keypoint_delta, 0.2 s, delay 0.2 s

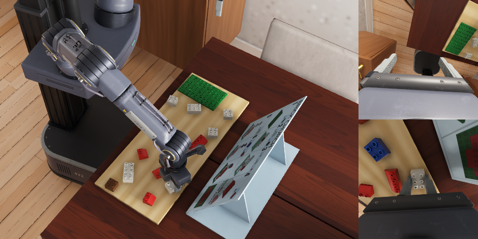R 20 1362 747, 0 100 1, 54 1 -84, 31. L 190 1145 1365, 0 100 0, -36 0 -93, 110. Base. Camera 1391, 2 81 59, 100 -3 0

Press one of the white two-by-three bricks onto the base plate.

R514458536517500475480500523 L500500500500500500500500500 B500500500
